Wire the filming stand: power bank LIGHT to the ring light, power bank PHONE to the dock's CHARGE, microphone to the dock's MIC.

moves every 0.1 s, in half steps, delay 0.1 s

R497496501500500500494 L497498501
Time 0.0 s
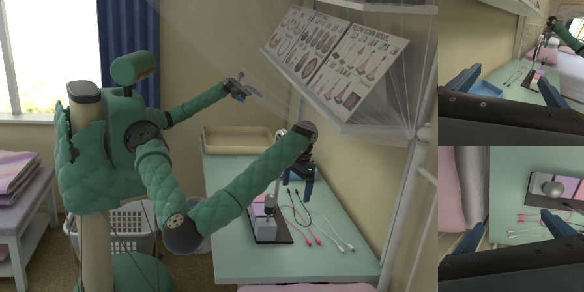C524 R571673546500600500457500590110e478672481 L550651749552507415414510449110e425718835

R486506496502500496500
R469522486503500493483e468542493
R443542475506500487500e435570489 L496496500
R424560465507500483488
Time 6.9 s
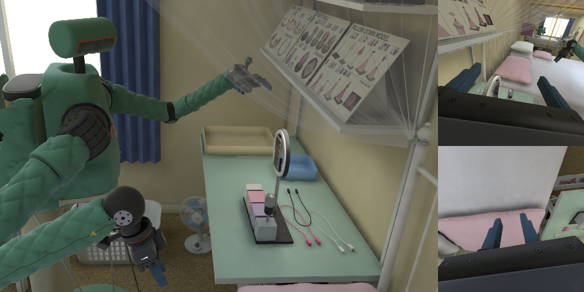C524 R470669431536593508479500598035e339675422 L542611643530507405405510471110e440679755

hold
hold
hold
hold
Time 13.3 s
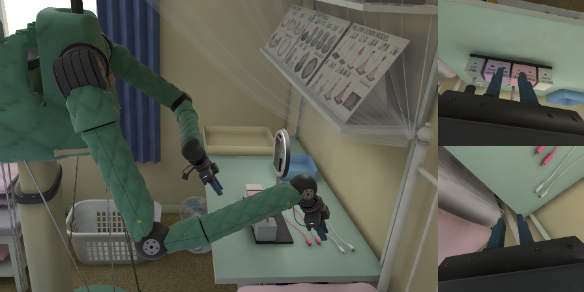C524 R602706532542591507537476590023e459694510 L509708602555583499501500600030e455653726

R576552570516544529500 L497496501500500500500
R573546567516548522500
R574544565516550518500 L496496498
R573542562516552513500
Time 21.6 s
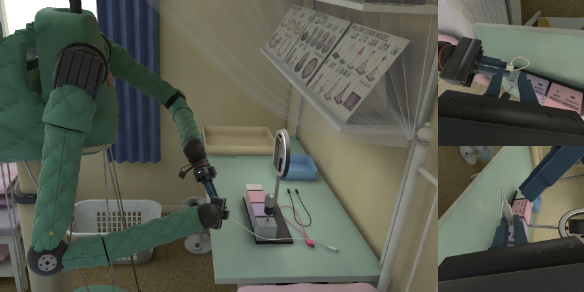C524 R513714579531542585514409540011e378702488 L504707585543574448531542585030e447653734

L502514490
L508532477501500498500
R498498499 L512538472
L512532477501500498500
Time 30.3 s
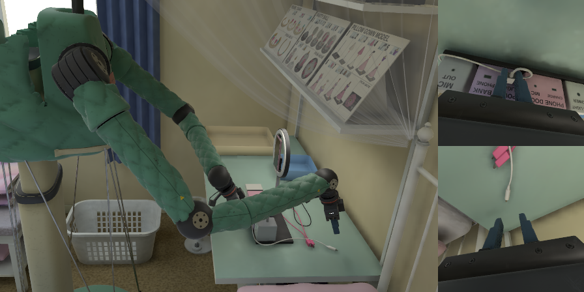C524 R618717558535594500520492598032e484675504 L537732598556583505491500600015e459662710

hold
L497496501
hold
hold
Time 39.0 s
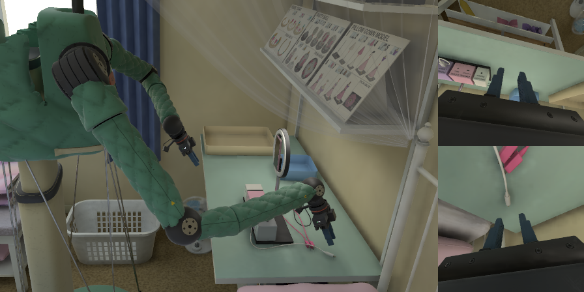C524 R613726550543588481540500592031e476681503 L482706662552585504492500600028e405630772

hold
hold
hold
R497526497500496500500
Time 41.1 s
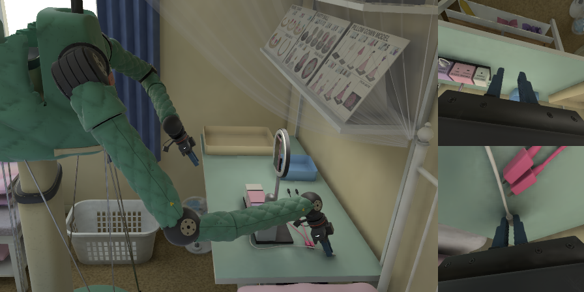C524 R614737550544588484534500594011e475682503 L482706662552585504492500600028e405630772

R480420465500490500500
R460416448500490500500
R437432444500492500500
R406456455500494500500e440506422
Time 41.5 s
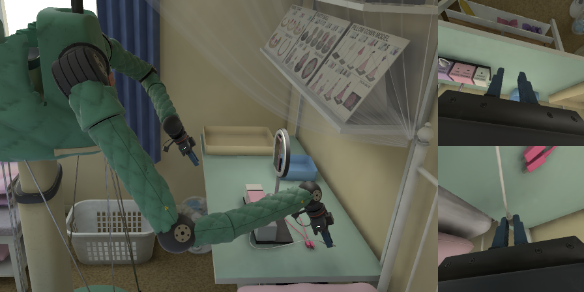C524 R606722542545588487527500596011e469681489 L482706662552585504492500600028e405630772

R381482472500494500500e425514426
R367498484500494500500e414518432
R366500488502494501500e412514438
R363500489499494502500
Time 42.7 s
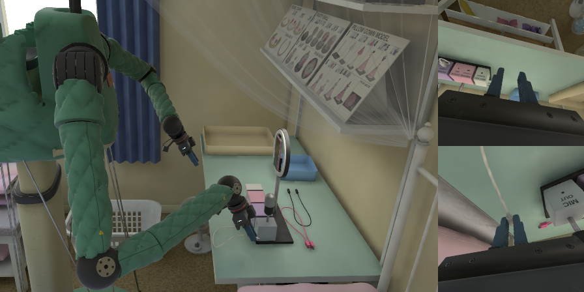C524 R538720549547588494514500599011e425687463 L482706662552585504492500600028e406630772

R475502633502494501500e529546593
R478502632502492501500e532542597
R476504631500492500500e531538599
R478502632500492500500e532534603
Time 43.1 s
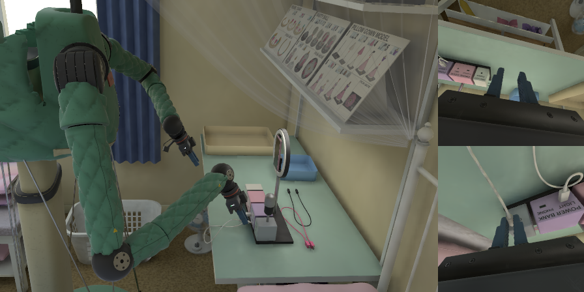C524 R533721576547588496509500600011e430696481 L483706662552585504492500600028e406630772

R479502633502494501500e531530605
R480504631502494501500
R479504633501492498500
R478504632500492500500
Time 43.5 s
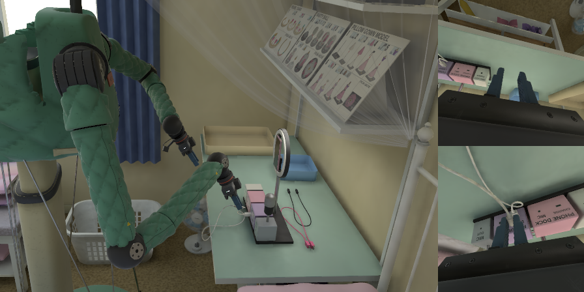C524 R529722604547588498504500600011e435702502 L483706662552585504492500600028e406630772

R478502632500492500500e527512608
R479504628502494501500e529508604
R487506616503492499500
R500518591503490499500
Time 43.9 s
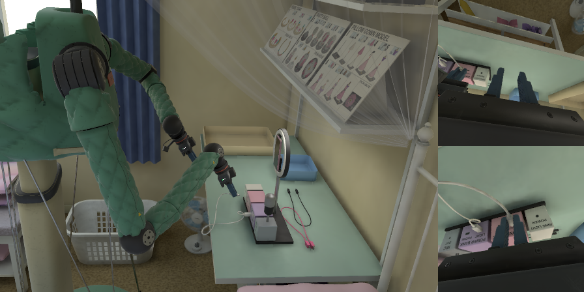C524 R525724630547588501499500600011e439704522 L482706662552585504492500600028e406631772

R517528557500488500500
R525532524500490500500
R523524508500492500500
R512514498
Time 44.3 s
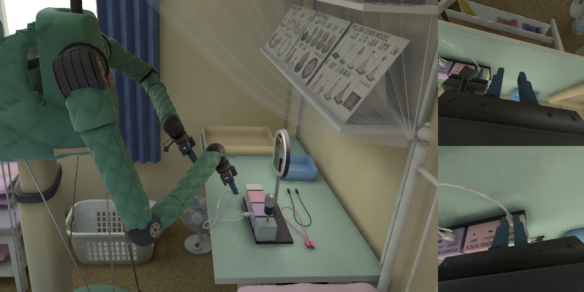C524 R529729638547588503493500600011e442704528 L483706662552585504492500600028e406631771

hold
R499498497
hold
hold
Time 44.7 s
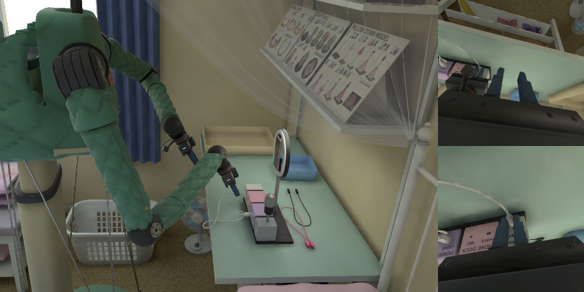C524 R530731638547588504492500600011e443703528 L482706662552585504492500600028e406631772

R503498499
R507498499
R511496500
R511496500
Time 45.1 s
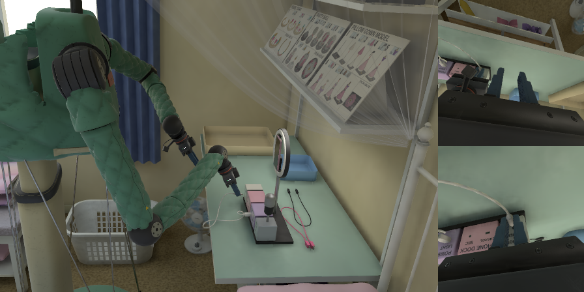C524 R532731638547588504492500600011e443703528 L483706662552585504492500600028e406631771

R509498500
R509498500
R509496500
R512496498
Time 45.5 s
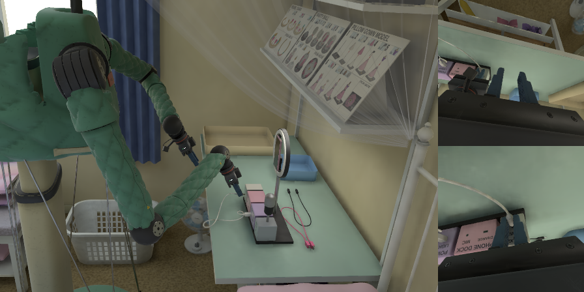C524 R533731639547588503492500600011e445703529 L482706662552585504492500600028e406631771

R513498499
R515496500
R517498501
R518498499
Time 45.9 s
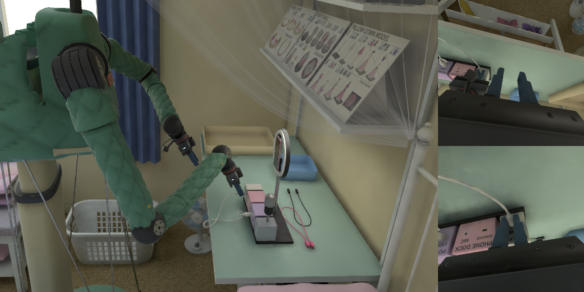C524 R535731639546589503492501600011e446702530 L482706662552585504492500600028e406631771

R511498500
R501496498e510496498
R498496499e508496497
R498496499503498499500e506496501
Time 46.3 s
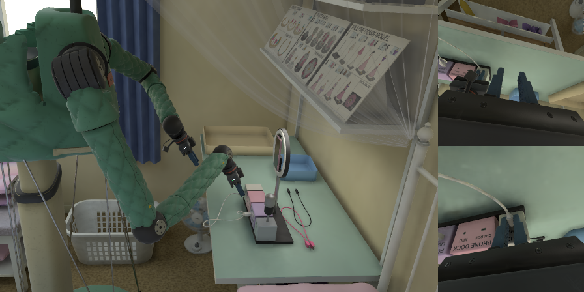C524 R536731639547588504492500600011e447702529 L483706662552585504492500600028e406631771

hold
hold
hold
R498496499500500500515
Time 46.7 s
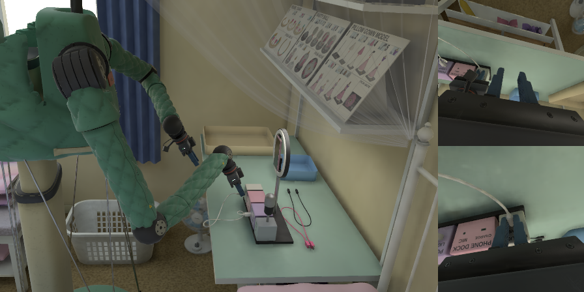C524 R536731639547588504491500600011e446702529 L483706662552585504492500600028e406630772

hold
hold
hold
R495492496
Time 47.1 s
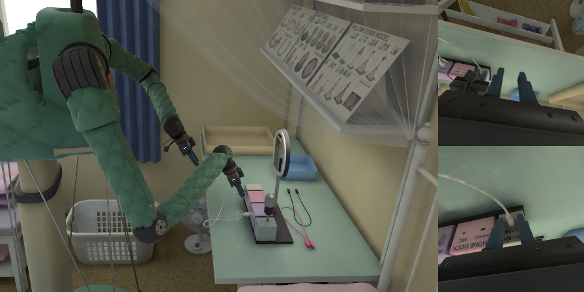C524 R536731639546588504491500600026e446702529 L483706662552585504492500600028e406630771

R486480496502502501500
R477466488502506501500
R472454470504510502500
R474454441503512503505
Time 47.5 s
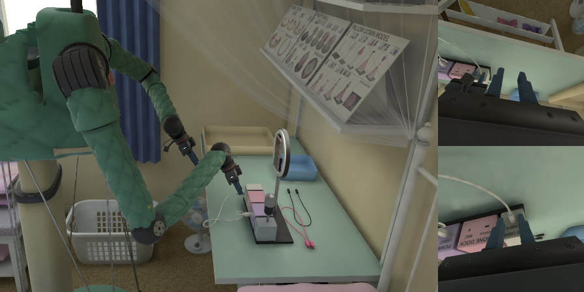C524 R532725637546589504495498600026e444703528 L483706662552585504492500600028e406630771

R484470401502516505500
R494486373502518505510e473502423
R499492358504518506500e470498408
R499492362505518504504e470494413
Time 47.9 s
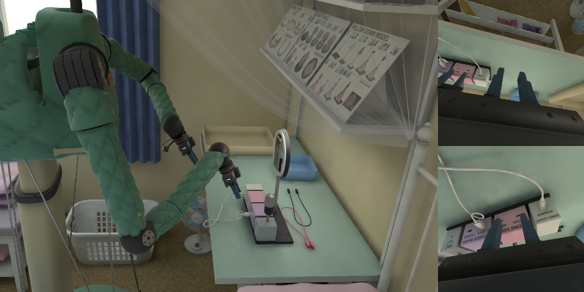C524 R530721614543590501506496600036e437703512 L482706662552585504492500600028e406631771

R498492359505520504500e465492415
R500492365504520506503e465490419
R504492366504520506500
R509492364504524506500
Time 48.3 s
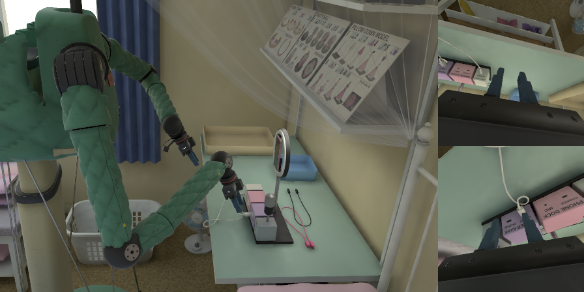C524 R530719586539592498520493598043e429701494 L482706662552585504492500600028e406630772

R514492362505528509500
R520492363507532509500e480486450
R527492368507536509500
R536494372507538509503
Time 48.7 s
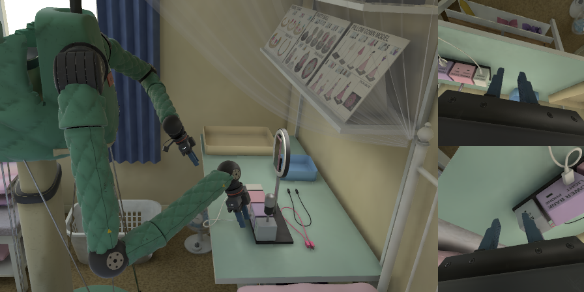C524 R534718558532594495542491590043e423699483 L482706662552585504492500600028e406630772

R546494385508540512500
R562494398510540513500
R579496419508542512500e558498527
R596498435508544512500
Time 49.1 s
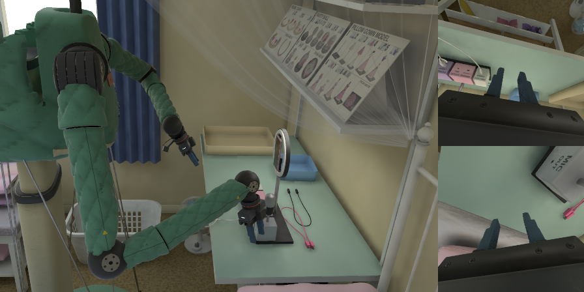C524 R547718537522597493566490574046e427698484 L482706662552585504492500600028e406630772

R609502456508542512500
R619502471509542510500
R615506497509540510500
R608512523509540510500
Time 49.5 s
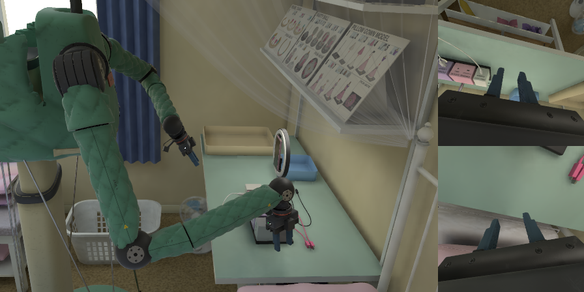C524 R570719531512599495586493551046e447696498 L483706662552585504492500600028e406630772

R590520554507536509500e601476594
R579528580507534509500e591474601
R567534597506532507500e581474605
R555538594506530507500
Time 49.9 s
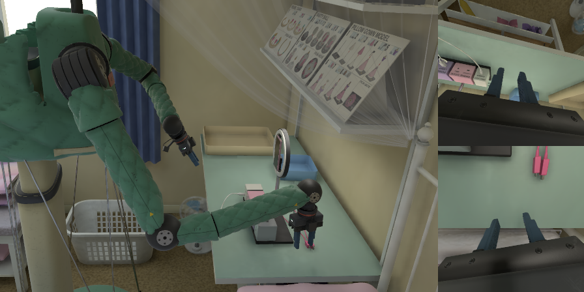C524 R587725545503600498596498527046e464692517 L483706662552585504492500600028e405630772

R529536558505522504500
R509528524504514502500
R499514502
hold
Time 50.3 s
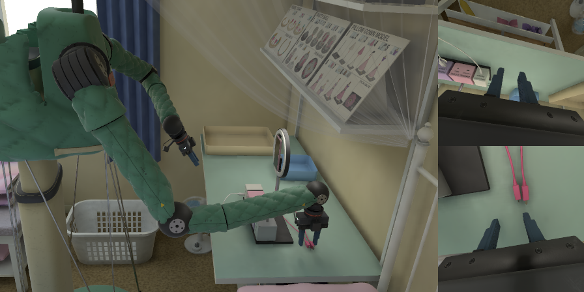C524 R591731553500600500599500516046e468691526 L483706662552585504492500600028e406630772

hold
hold
R497514507
R494528513500498500500
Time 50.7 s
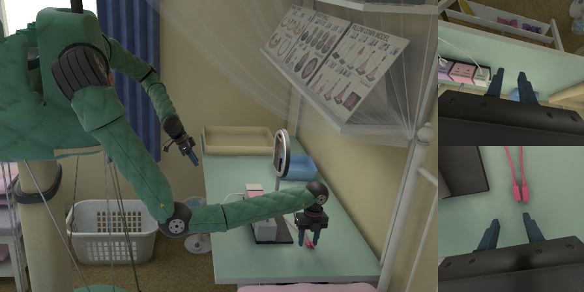C524 R592732553500600500599499516046e468691526 L482706662552585504492500600028e405630772

R493538510
R497534501
R498526499
R498518499
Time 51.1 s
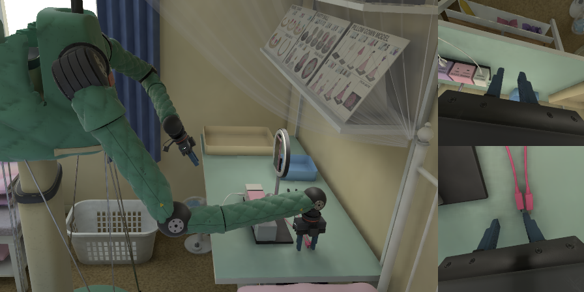C524 R591740555500600500599500517046e467691527 L483706662552585504492500600028e405630772

R503506499
R507502499
R514498502
R522498505
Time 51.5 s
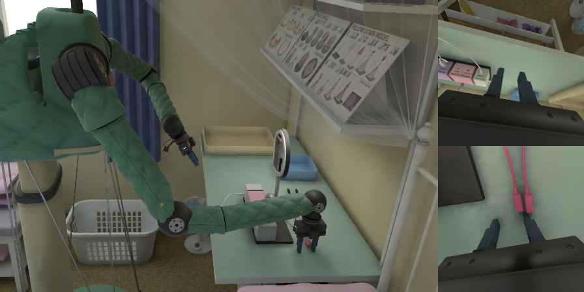C524 R593741555500600500599500517046e468691528 L482706662552585504492500600028e405630772

R526496505
R523496503
R513496501
R502498501
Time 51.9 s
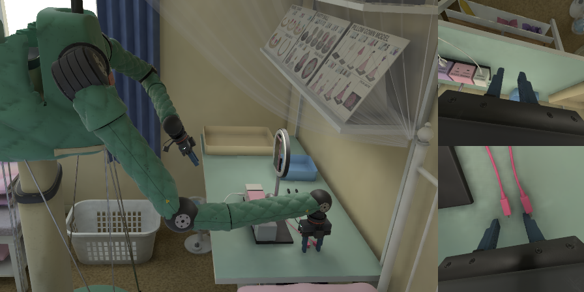C524 R597741556500600500599500517046e473688530 L483706662552585504492500600028e405630772

hold
hold
R495498496500500500476
R493498497
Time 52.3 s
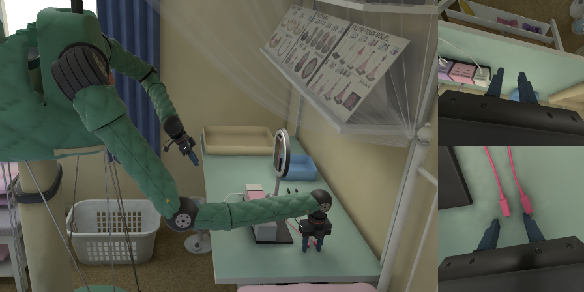C524 R597741556500600500599500517045e473688530 L482706662552585504492500600028e405630772

R494498499500502500500
R496498505
R497498512
R495498515
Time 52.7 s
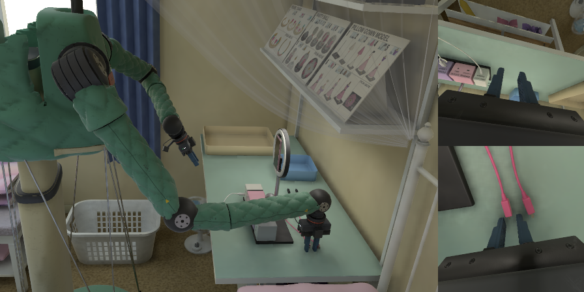C524 R596741557500600500599500516022e472688530 L482706662552585504492500600028e405630772

R496498514
R498500506
R497500501
R498498499
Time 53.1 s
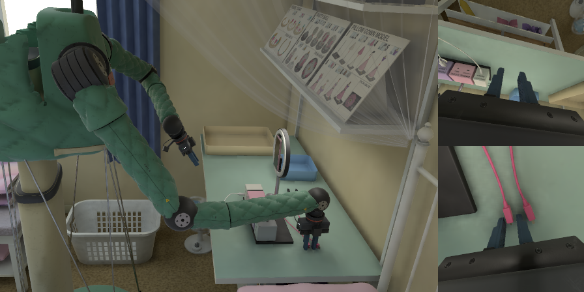C524 R596742560500600500599500516022e472689532 L483706662552585504492500600028e405630772

R498496499500500500478
hold
hold
R499498497
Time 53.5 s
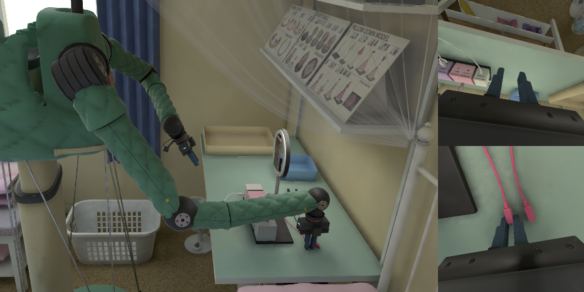C524 R596741560500600500599500516011e472688532 L483706662552585504492500600028e405630772

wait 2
R499482493501498498500
R497464486503496497500
R485452465505488493500e487506464
R467450444509482489500e465518441
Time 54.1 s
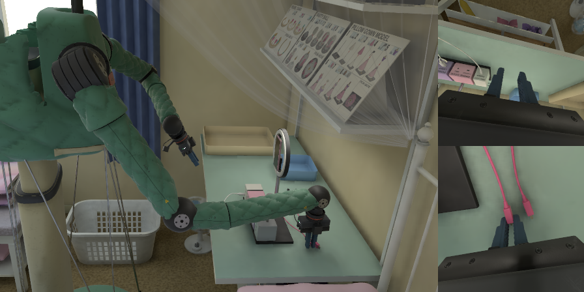C524 R595736557503600501598497520011e470690528 L483706662552585504492500600028e406630772

R445460426513476484500
R429470423516472483500 L499498493
R411480439517468481500 L507500473493504501500
R396486464518464478500 L518504444484508502500
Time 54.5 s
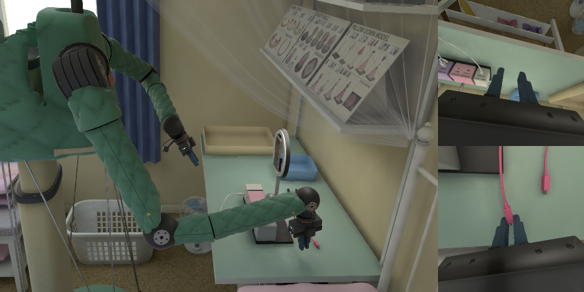C524 R582729543513598513591483537011e452697512 L483706660552585502493501600028e406631771

R383492488521462476500 L529508408473512501500e546530470
R375496502521460476500 L536512378466516503500e561540459
R372496510521460476500 L540512363464518502500e567546451
R374496515521462476500 L539510364464518502500e562546448
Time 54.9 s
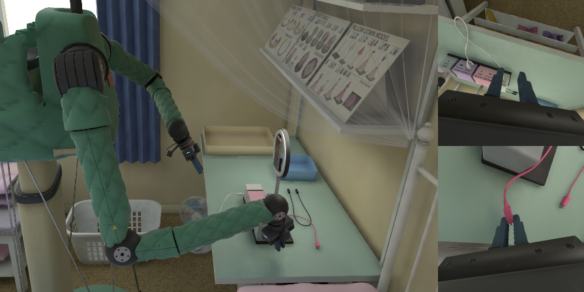C524 R558728542524592531574462556011e424704500 L490709638550584479502522597028e417639764

R376492525521462476500 L538508362462518503500e561544446
R383488539520464478500 L537508364462520503500e560542441
R395482557520466480500 L537508365462520501500e559542439
R402478575518466479500 L537508365461518500500e561540435
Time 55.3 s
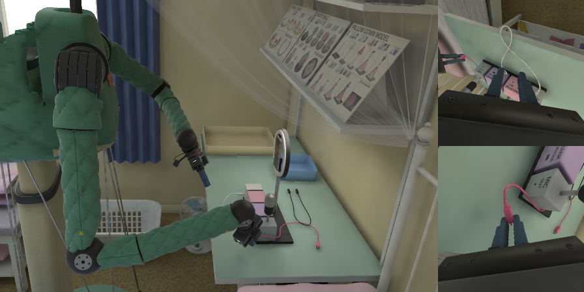C524 R534726550528583549551444565011e399705494 L498711611543576452514546587028e428648752

R410474592518466479500 L537508364460518502500e565536430
R420470598517470481500 L536504372462518501500e568528429
R435474585515476487500 L529502393469516502500e559520439
R451480562511482490500 L520502424478512501500e546510455
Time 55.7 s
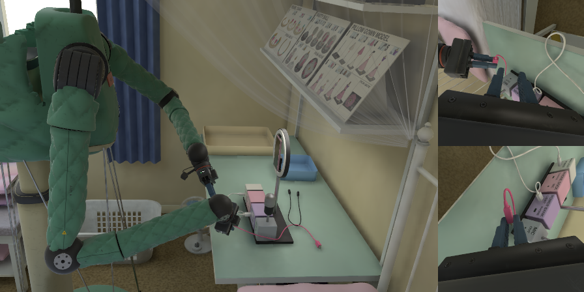C524 R518721568526573563529432567011e386705495 L505712585535562430523567571028e441655738

R472486534 L509500458e529502473
L501498487496502500500e513496490
R497496503 L498496499498500499500e505496498
Le505496498
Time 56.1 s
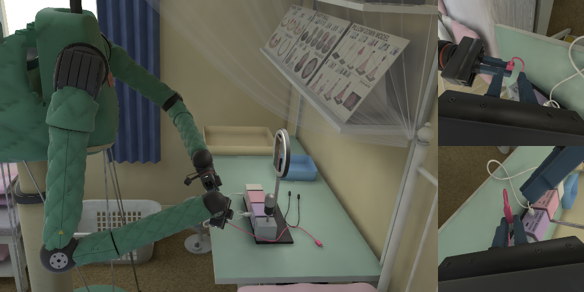C524 R515719572525571566525429566011e384705495 L507713580533558426524571566028e443655735

hold
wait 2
L497498501
R499498502 L498498504
hold
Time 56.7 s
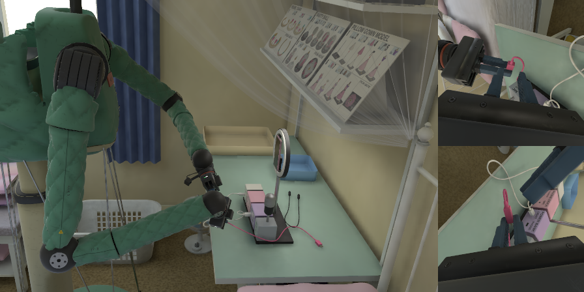C524 R515719572525571566525429566011e384705495 L507713580533558426524571566028e443655735

hold
L498498499
hold
L498506490500500500497
L500518474503500499500
L503528462
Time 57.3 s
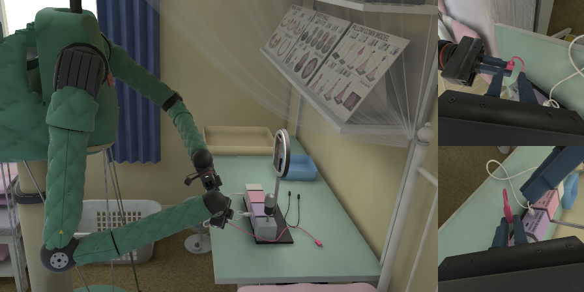C524 R515719572525571566525429566011e384705496 L507714579533558426524571566027e444657733

L508528462
L507522473
L505510483
L501504494
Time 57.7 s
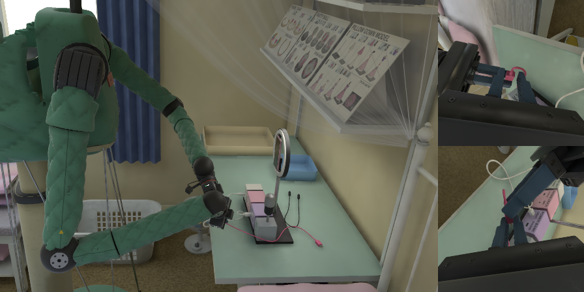C524 R515719572525571566525429566011e384705496 L509719572533559426525570567025e445661727

hold
hold
L498496499500500500475
R497498501 L498498499
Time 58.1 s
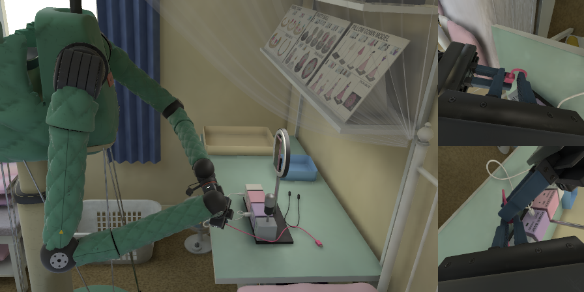C524 R515719572525571566525429566011e384705496 L509720572533559426525570567025e445662726

hold
hold
hold
hold
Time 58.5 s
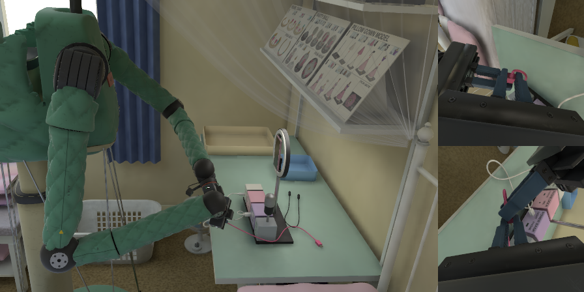C524 R515720572525571566525429566011e384705496 L509720571533559426525570567015e446662726

hold
hold
R498496499500498500512
hold
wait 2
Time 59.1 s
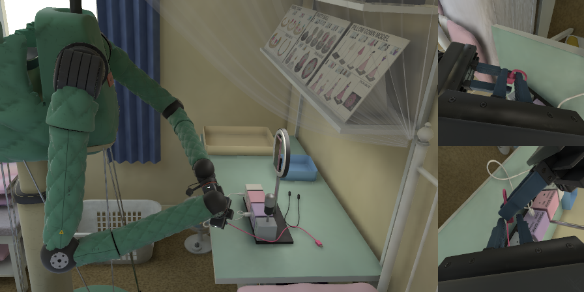C524 R515719572524571566524429566023e384705495 L509720571533559426524570567015e445662726

R498494495498500499500
R500486485494502498500
R505476469489502495500 L490496502
R510470456480502491500 L475498507503502499500e498494510
